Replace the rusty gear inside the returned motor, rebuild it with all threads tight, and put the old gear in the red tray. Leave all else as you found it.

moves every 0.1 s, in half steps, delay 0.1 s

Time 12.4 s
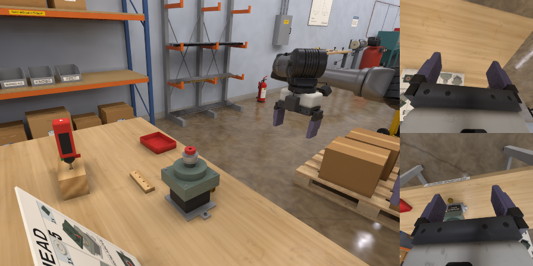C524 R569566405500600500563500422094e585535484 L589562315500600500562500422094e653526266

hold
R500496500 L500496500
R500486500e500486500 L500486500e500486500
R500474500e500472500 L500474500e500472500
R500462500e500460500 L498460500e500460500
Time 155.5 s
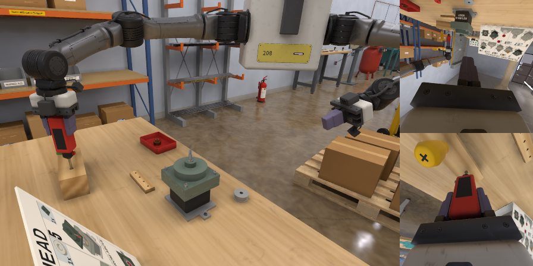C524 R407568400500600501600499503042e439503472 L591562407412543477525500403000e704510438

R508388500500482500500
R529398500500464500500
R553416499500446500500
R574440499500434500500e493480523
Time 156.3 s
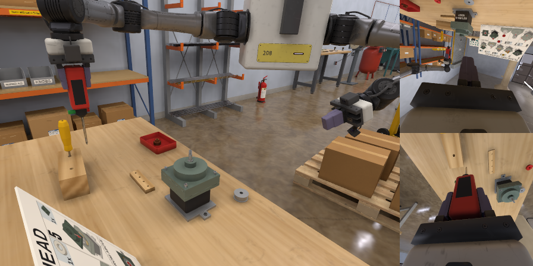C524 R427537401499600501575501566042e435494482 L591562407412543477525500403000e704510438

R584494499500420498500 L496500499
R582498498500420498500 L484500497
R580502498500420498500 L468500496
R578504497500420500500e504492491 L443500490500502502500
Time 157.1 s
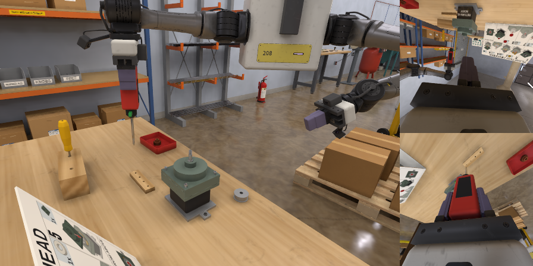C524 R461538401500600500470500595042e436494478 L572561404411542482520500402000e685512426

R582506500500422498500 L392500488500518500500
R584506499500422498500e513490468 L392498488500518500500
R586506499500422500500 L392500490500518500500
R590506500500426500500 L392498490500516500500
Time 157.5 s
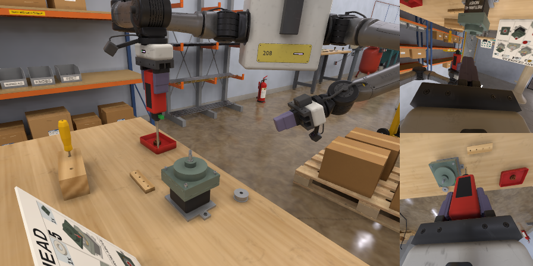C524 R478539401500600500423500564042e439492472 L549561402409542494507500400000e661506417

R592508500500428500500 L393500493500514500500
R594508501500434498500 L398498498500512500500
R590506500500442498500 L408500502
R571504500500460500500e528492455 L432498503500502500500
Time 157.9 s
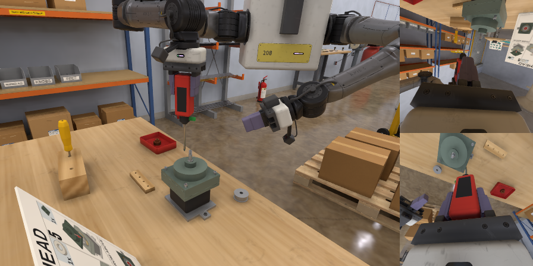C524 R497541401500600501402500519042e444492461 L527561401409542503497500400000e637503415

R549502500500476500500e518488471 L457502501
R523500498500490500500e509496486 L480500500
R506500499e506500493
hold
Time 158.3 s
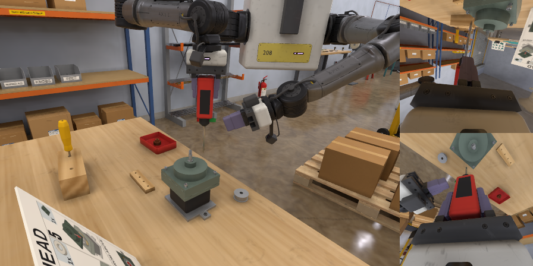C524 R506542401500600501400500503042e447491457 L519561401409542503497500400000e631503415

hold
hold
hold
hold
hold
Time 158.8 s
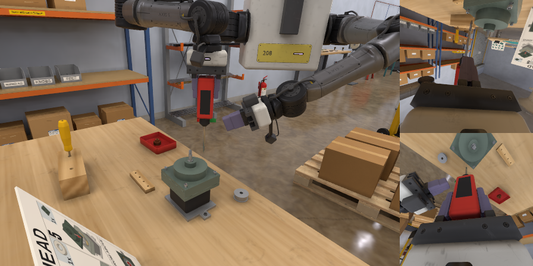C524 R506542401500600501400500504042e447491457 L519561401409542503497500400000e632503415

hold
L488500500
L478500500498502500500
L475500501
L480500500
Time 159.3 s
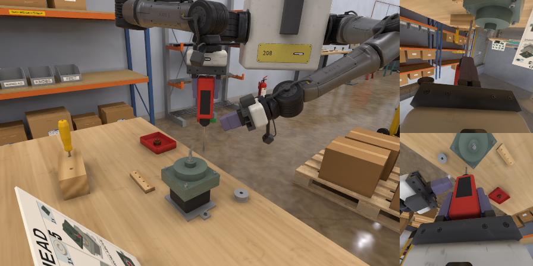C524 R506542401500600501400500504042e447491457 L516561401409542504496500400000e628503416

R500498500 L486500499
L488500500
hold
hold
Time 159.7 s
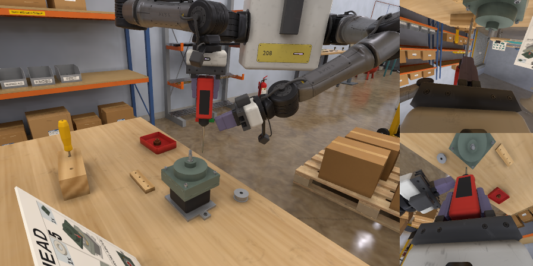C524 R505542401499600501400499504042e447491457 L514561401409542504496500400000e625503416

hold
hold
L515500499
R498498502 L533500499
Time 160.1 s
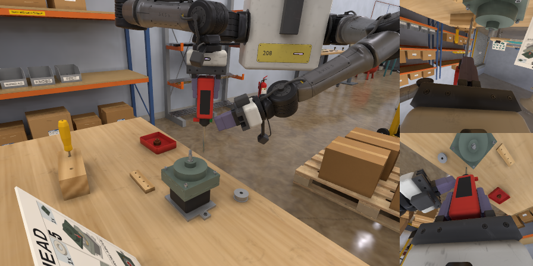C524 R506542401500600501400500504042e447491458 L514561401409542504496500400000e626503416

R491500504 L564500497
R480502508 L588500499
R469508512 L604500503
R464516515 L611500506
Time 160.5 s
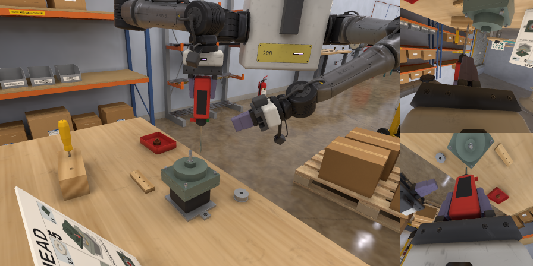C524 R502543403500600501400500504042e445492461 L531561401409542503496499400000e643503415

R473520511 L613500509
R489520504 L614502511
R498514500 L614500513
R500510500 L614500513
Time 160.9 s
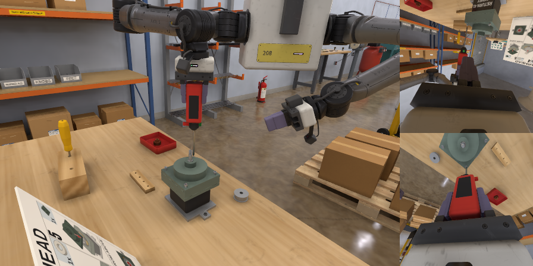C524 R498547404500600501400500504042e443494464 L554561403409542503496499400000e665501417

R500506500 L613500515
L611502514
L607500514
L598500512
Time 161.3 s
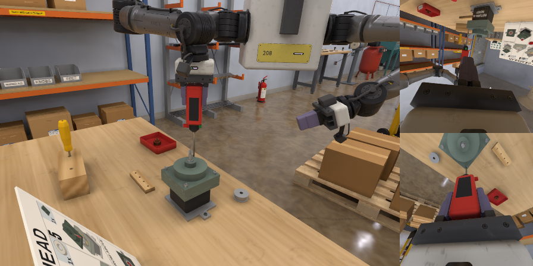C524 R499548404500600501400500504042e443494463 L575561406409542503496499400000e681499423

L576500509
L550502506
L522502502
L506500501
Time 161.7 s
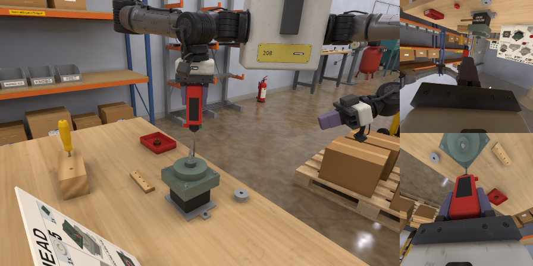C524 R499548404500600501400500504042e443494463 L589562408409542503496500400000e693495430

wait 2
R500506500
R498512500
R500516500
R500518500
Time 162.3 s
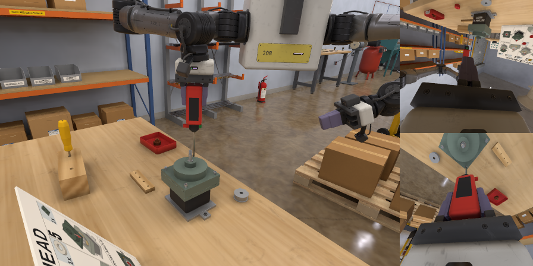C524 R498548404501600501400501504042e443494463 L589561408409542504496500400000e693495430

R500520502
R500520502
hold
hold
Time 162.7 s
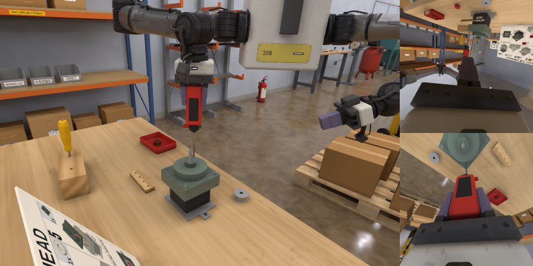C524 R498548404501600502400501504042e443495463 L589562408409542504496500400000e693495430

R500520502
hold
R500520502
hold
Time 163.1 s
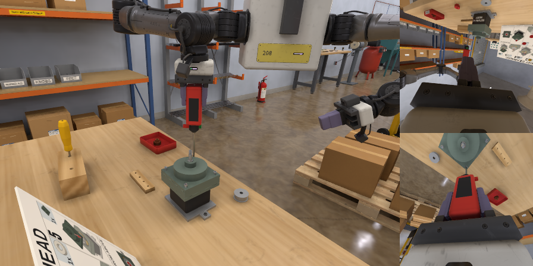C524 R498548404501600502400501504042e443495463 L589562408409542504496500400000e693495430

R500520502
hold
R500520502
hold
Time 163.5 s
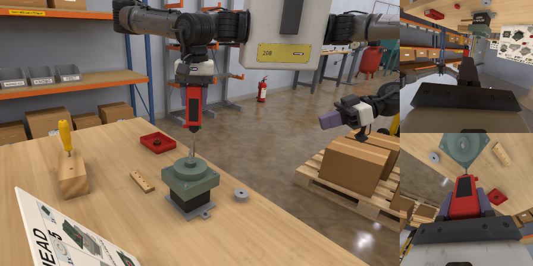C524 R498549404501600502400501504042e443495463 L589561408409542504496500400000e693495430

R500520502
hold
R500520502
hold
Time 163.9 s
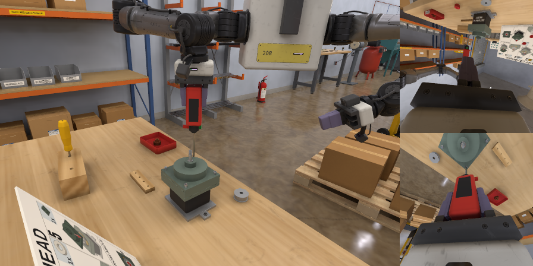C524 R498549404501600502400501504042e443495463 L589561408409542504496500400000e693495430

R500520502
hold
R500520502
hold
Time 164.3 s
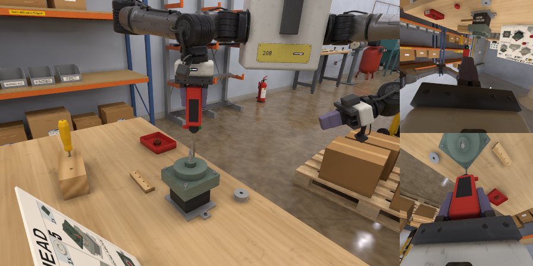C524 R498549404501600502400501504042e443495463 L589561408409542504496500400000e693495430

hold
R500520502
hold
hold
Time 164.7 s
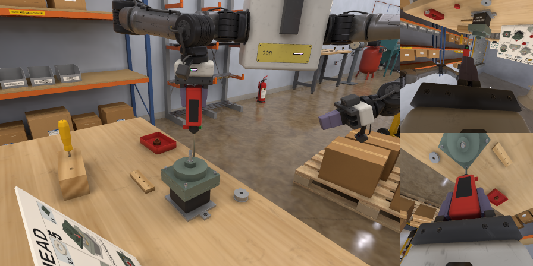C524 R498549404501600501400501503042e443495463 L589561408409542504496500400000e693495430

hold
hold
hold
hold
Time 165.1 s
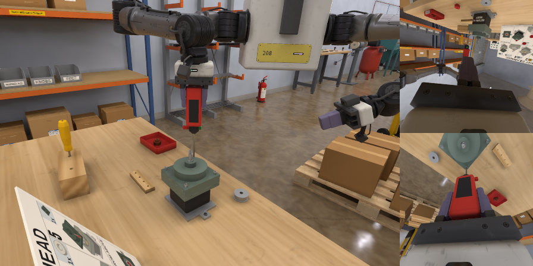C524 R498549404501600501400501501042e443495463 L589561408409542504496500400000e693495430

hold
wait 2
R500506502500502502500
R500498502500498502500
R500492502500494502500
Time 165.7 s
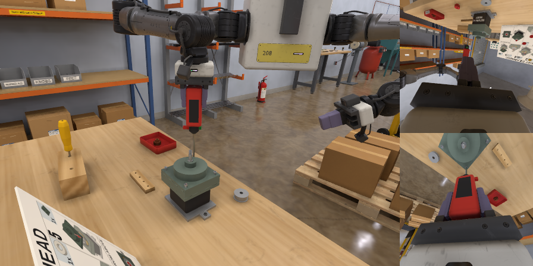C524 R498549404500600501400500502042e443495463 L589561408409542504496500400000e693495430

R500486500500490502500
R498480500500488502500
R500480498500490500500
R505478495
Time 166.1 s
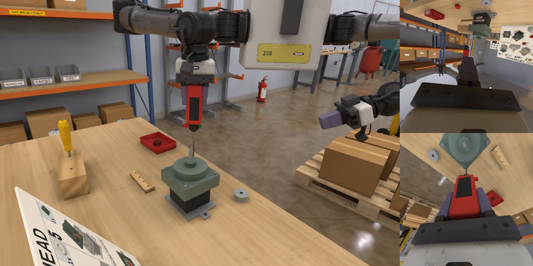C524 R498547404499600500400499494042e443494464 L589561408409542504496500400000e693495430

R511476484
R529480459500506500500e527480457
R548488436500510500500
R560498424500512500500
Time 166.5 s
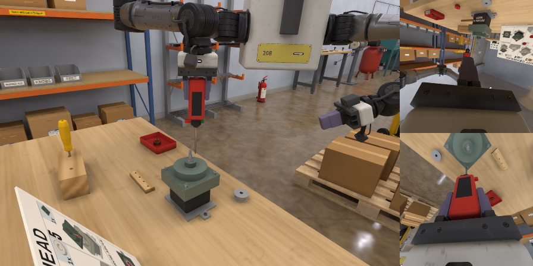C524 R502543399500600501400500496042e448491456 L589561408409542504496500400000e693495430

R557510428500512500500
R541520447498508500500
R522524472498504500500 L500500500
R508522489
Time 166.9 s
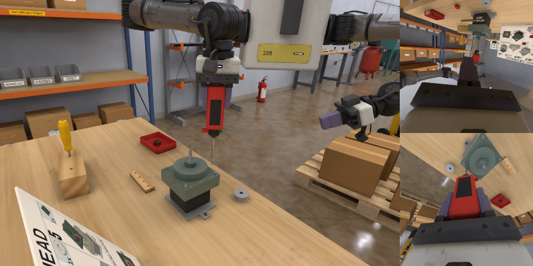C524 R513546386500600501400500503042e457492444 L589561408409542504496500400000e693495430

R502516498
R500512500
R498512500
R498516500
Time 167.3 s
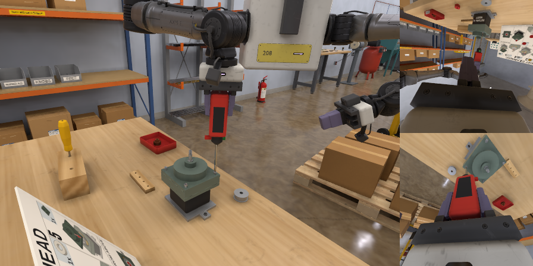C524 R513548385500600501400500503042e457493444 L589561408409542504496500400000e693495430

R500518502
R500520502
hold
hold
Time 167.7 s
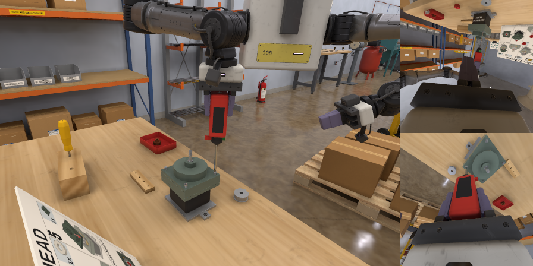C524 R513548385500600502400500503042e457493444 L589561408409542504496500400000e693495430

hold
hold
hold
R500520502
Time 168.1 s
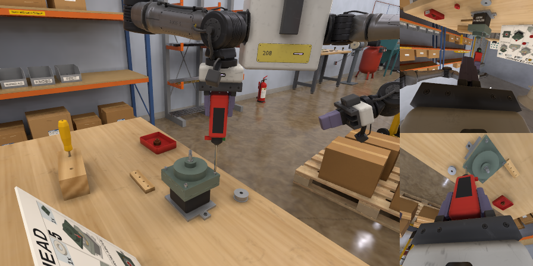C524 R513548385500600502400500503042e458493444 L589561408409542504496500400000e693495430

hold
hold
R499520504
hold
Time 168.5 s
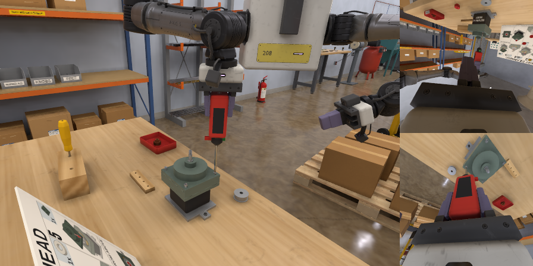C524 R513549385500600502400500503042e457494444 L589561408409542504496500400000e693495430

R500520502
hold
R500520502
hold
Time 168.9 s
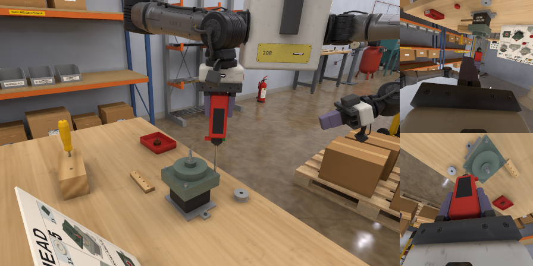C524 R513549385500600502400500503042e458494444 L589561408409542504496500400000e693495430

hold
hold
R500518502
hold
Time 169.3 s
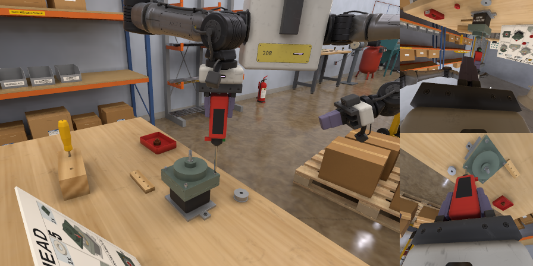C524 R513549385500600501400500503042e458494444 L589561408409542504496500400000e693495430

hold
hold
hold
R500518502
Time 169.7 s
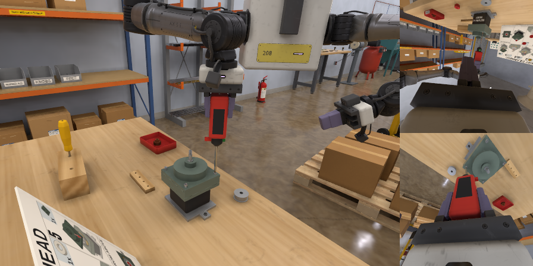C524 R513549385500600501400500503042e458494444 L589561408409542504496500400000e693495430

hold
hold
hold
hold
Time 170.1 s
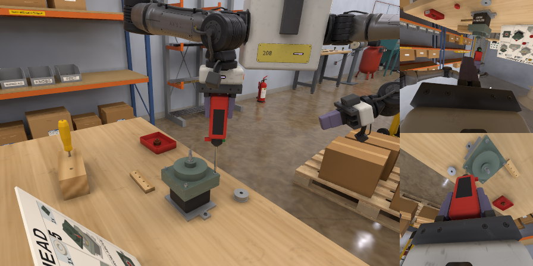C524 R513549385500600501400500503042e458494444 L589561408409542504496500400000e693495430

hold
hold
hold
R500516502
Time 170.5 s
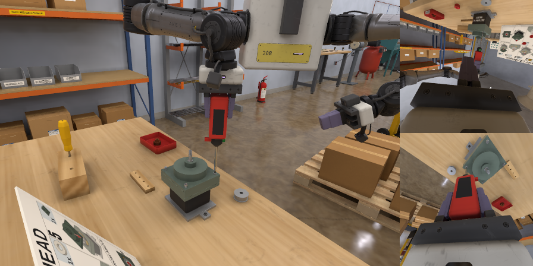C524 R513549385500600501400500501042e457494444 L589561408409542504496500400000e693495430

hold
hold
R500506502
R500496502498500500500
R500490502498496500500
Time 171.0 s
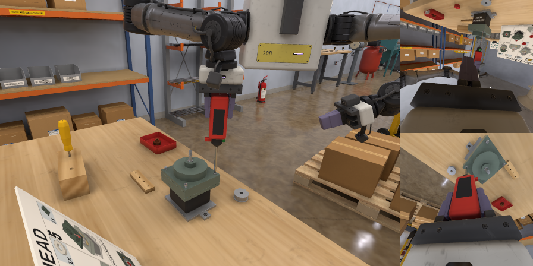C524 R514549385500600501400500501042e457494444 L589561408409542504496500400000e693495430

R498486502500492500500
R498480500500488500500
R498482498500488500500
R496480497e502488498
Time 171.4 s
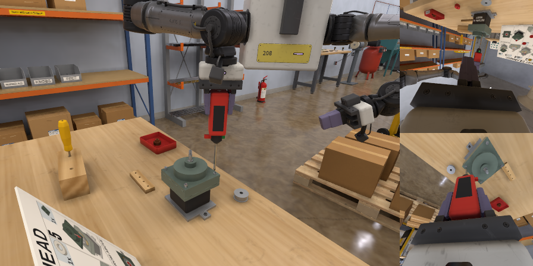C524 R513547386500600500400500494042e457493444 L589561408409542504496500400000e693495430

R489476492e500484502
R468472475500504500500e500486502
R447472459500508500500e500490502
R433480448500512500500e502494498
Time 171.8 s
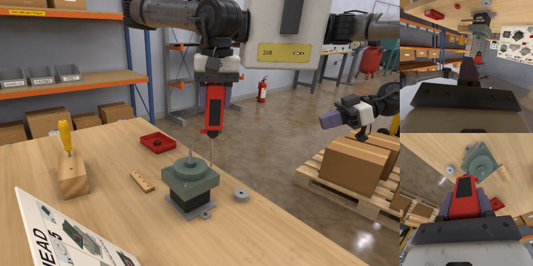C524 R507542381500600501400500495042e457490445 L589561408409542504496500400000e693495430

R430494445500512500500
R442514454500510502500
R460530467500506502500
R479534483500504502500
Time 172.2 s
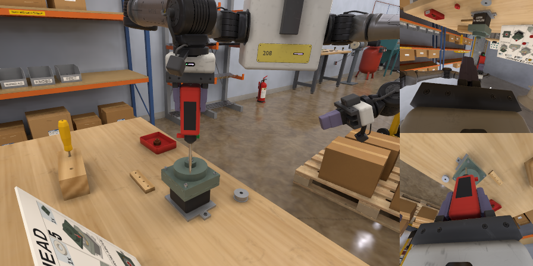C524 R496544371500600501400500502042e458492443 L589561408409542504496500400000e693495430

R493528494
R500518498
R500514498
R500512498
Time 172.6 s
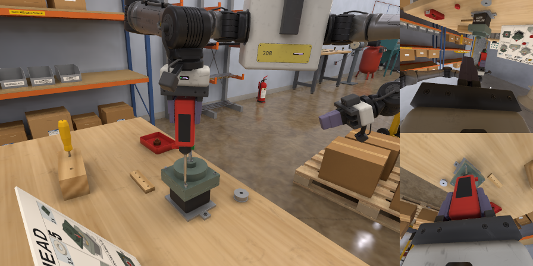C524 R495548371499600502400499503042e458494443 L589561408409542504496500400000e693495430

R500516500498500500500
R500520502
R500522502
R498524502
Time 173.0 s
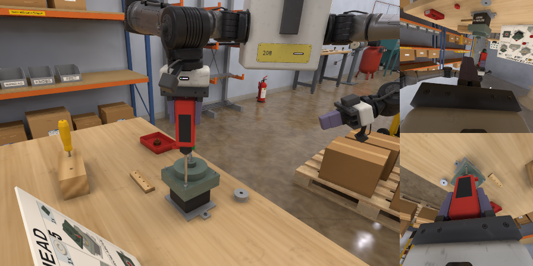C524 R495548370501600502400501503042e458494443 L589561408409542504496500400000e693495430

R498524502
hold
hold
hold
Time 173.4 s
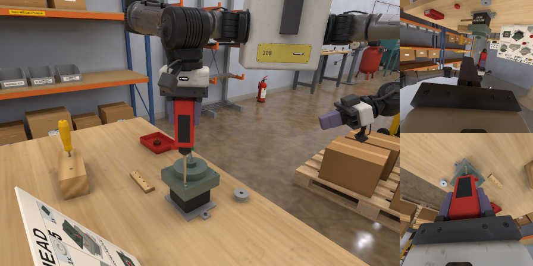C524 R494548370500600502400500503042e458494443 L589561408409542504496500400000e693495430

R500524502
hold
hold
hold
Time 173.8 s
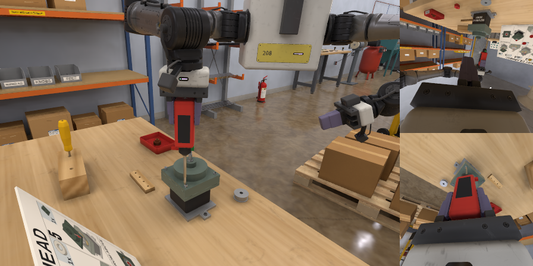C524 R494548370500600502400500503042e459494442 L589561408409542504496500400000e693495430

R502524502
hold
hold
R501524504
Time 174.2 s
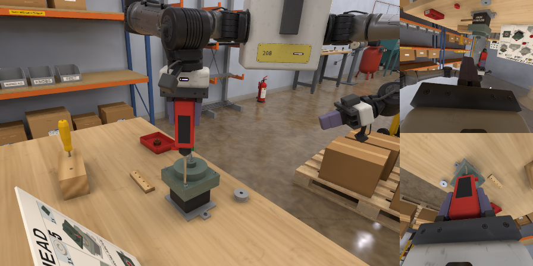C524 R495548370500600502400500503042e459494442 L589561408409542504496500400000e693495430

hold
hold
hold
R501524504
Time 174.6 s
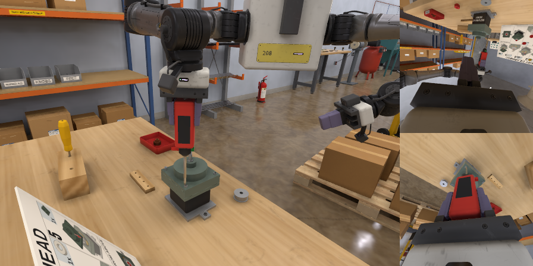C524 R495548370500600502400500503042e458494442 L589561408409542504496500400000e693495430

hold
hold
hold
hold
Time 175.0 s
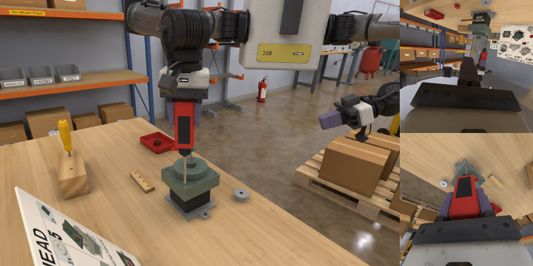C524 R494549370500600502400500503042e458495443 L589561408409542504496500400000e693495430

hold
hold
R500516502
hold
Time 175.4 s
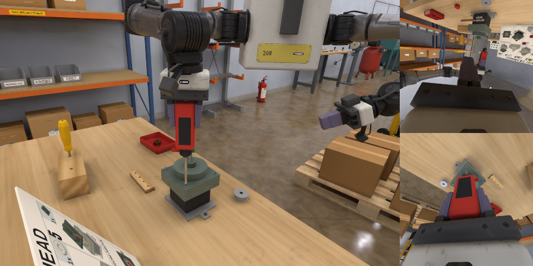C524 R495550370500600501400500503042e458495443 L589561408409542504496500400000e693495430

hold
hold
hold
hold
